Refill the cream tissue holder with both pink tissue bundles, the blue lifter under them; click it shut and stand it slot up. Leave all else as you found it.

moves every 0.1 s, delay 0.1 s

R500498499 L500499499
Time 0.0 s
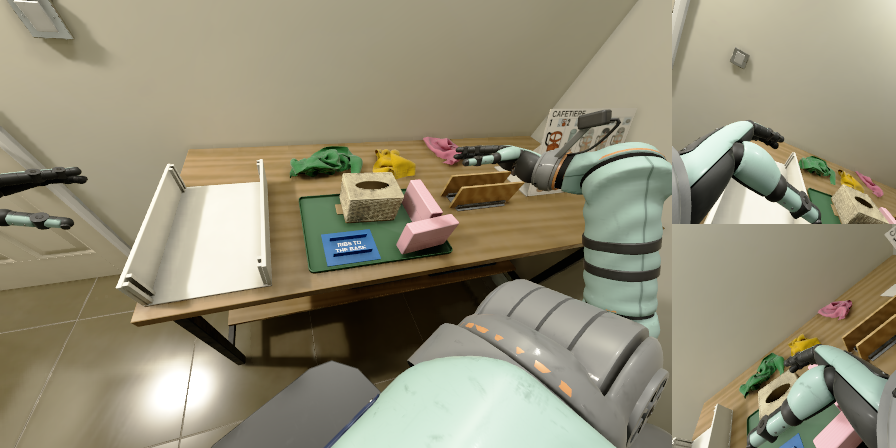C549 R566554343408528528536531588080t513490603i518589604m503590605e613590262 L417554303585526547548499412081t513510603i518411604m503411605e381585202 E464543

R500495498e507488492 L500495498e497492497
R501489497e516467479 L501487498e494475491
R501481497501500500500e520450474 L502479497501500500500e494462488
R502475497e520443478 L501474496e496457489
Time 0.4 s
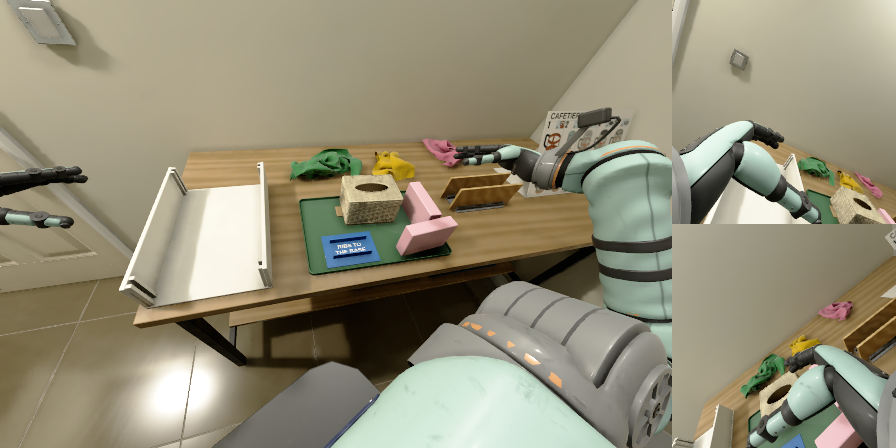C549 R565554345408528528536531588080t513490603i518589604m503590605e617581256 L417553305585526547548500413081t513510603i518411604m503411605e378579200 E464543

R501471497e518442484 L500472497e496457492
R500474499e513451490 L500475500e498462495
R499479501e509460493 L499479501e500468496
R499481501e508464494 L499481500e501472496
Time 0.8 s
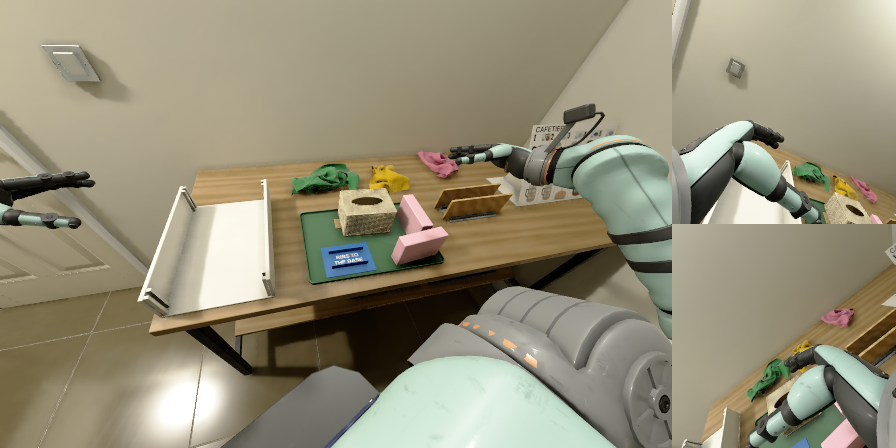C547 R562553349408527528536531588080t513490603i518589604m503590605e620569256 L413553309585525547549500413081t513510603i518411604m503411605e374573202 E464543

R500481500e507466494 L499483499e501474496
R500482499e506466495 L499484499e501474496
R500487499e505468494 L500488499e502477496
Re504478495 L500495499499500500500e501486497
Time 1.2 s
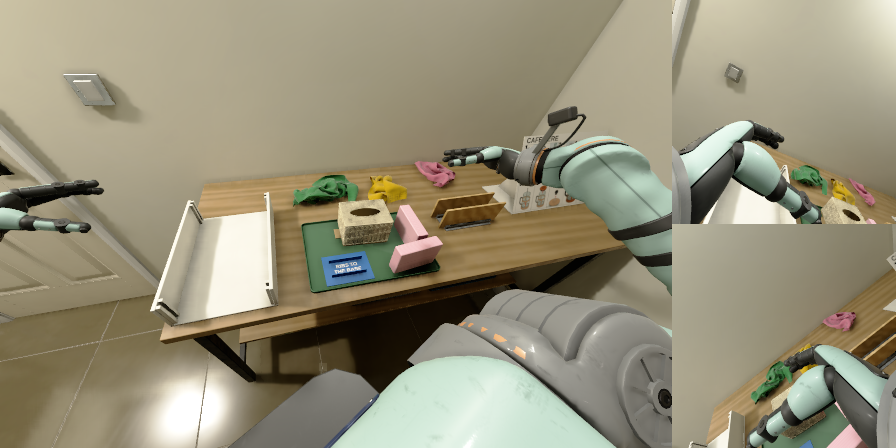C546 R559556352408527528536531588080t513490603i518589604m503590605e621563257 L411556312584525547549500413081t513510603i518411604m503411605e373571203 E464543

R500499499499500500500 Le500495499
hold
hold
hold
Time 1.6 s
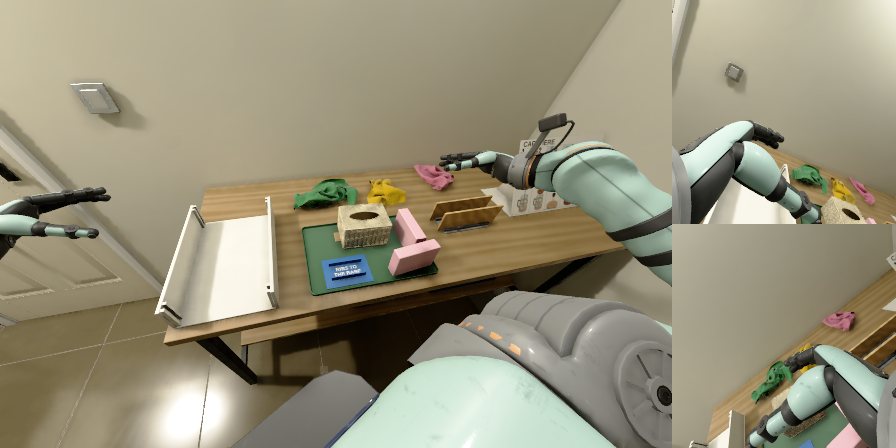C545 R559557353408528528536532588080t513490603i518589604m503590605e621562256 L411557312584526547549499413081t513510603i518411604m503411605e373571202 E464543

L500497499 B500499499
B502493493
B504481481
B507469469
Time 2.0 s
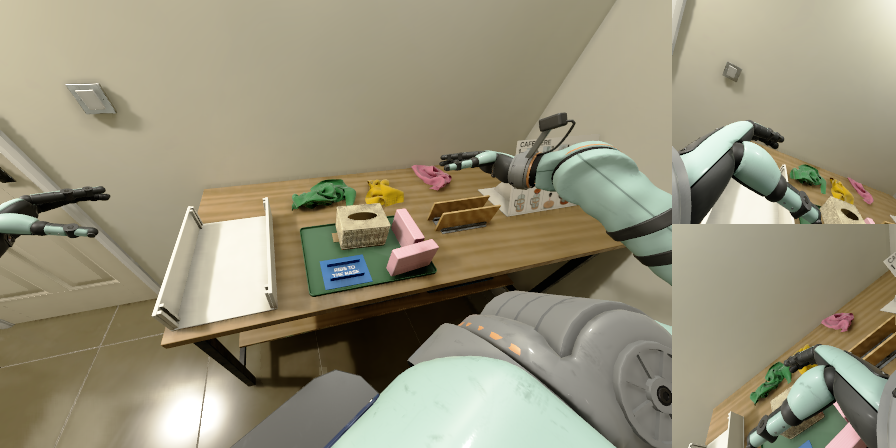C545 R559556353408528528536531588080t513490603i518589604m503590605e623562259 L411557312585525547549499413081t513510603i518411604m503411605e375571205 E464543

B509458459
B510449450
B511443443
B511440440
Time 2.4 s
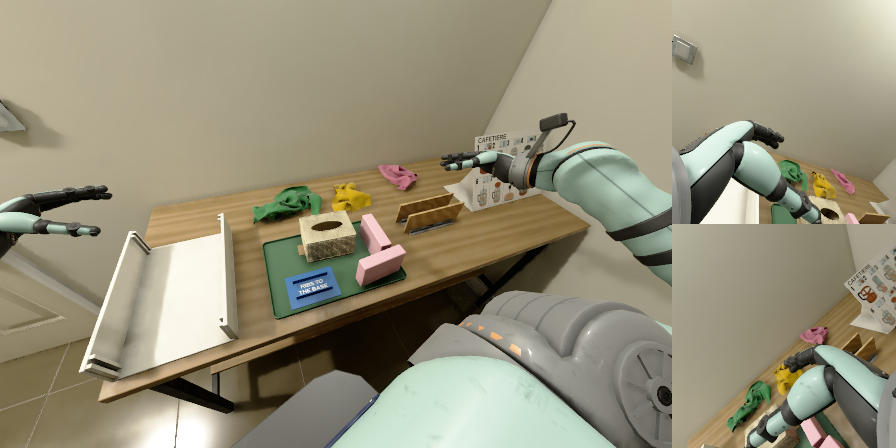C545 R560557353408528528536532588080t513490603i518589604m503590605e622562256 L411557312585526547549499413081t513510603i518411604m503411605e373571203 E464543

B511438439
B511440441
B510446446
B509453453
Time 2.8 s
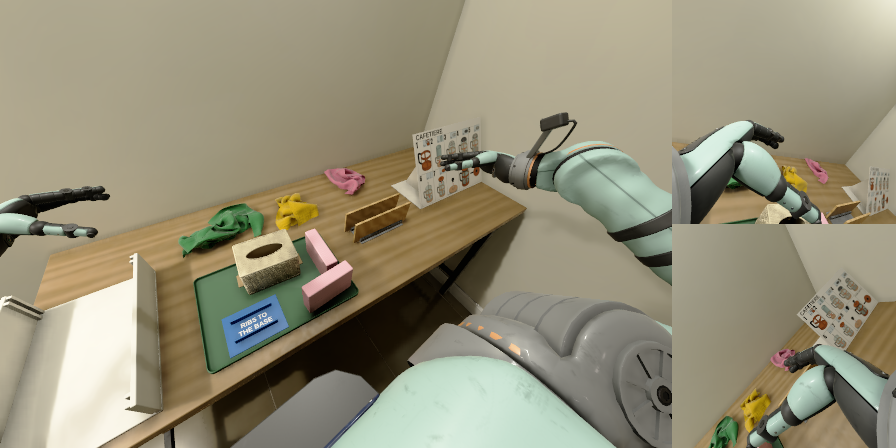C546 R559557352408528527536532588080t513490603i518589604m503590605e621562255 L411556312584526547549499413081t513510603i518411604m503411605e372571201 E464543

B508462462
B506474473
B503486486
hold
